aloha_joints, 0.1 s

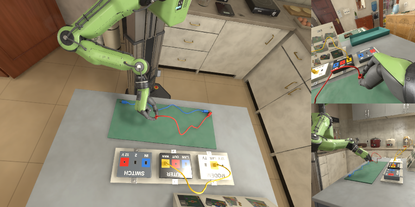R joints -32 57 137 -69 138, 397 -335 963, 62 31 -72, 30 -94 -15, 2, tips 15 36 124, 16 60 125, 7 45 63, -10 43 56. Torso joints 766. Base. Camera 563 -561 1538, -32 40 -86, 63 77 12
[-0.559, 0.998, 2.385, -1.200, 2.407, 0.02, 0.015, 0.036, 0.124, 0.016, 0.060, 0.125, 0.007, 0.045, 0.063, -0.010, 0.043, 0.056, 0.766, 0.000, 0.000, 0.000]

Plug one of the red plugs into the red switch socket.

[-0.550, 0.981, 2.387, -1.207, 2.389, 0.00, 0.017, 0.055, 0.117, 0.018, 0.041, 0.117, 0.007, 0.045, 0.063, -0.010, 0.043, 0.056, 0.766, 0.000, 0.000, -0.001]
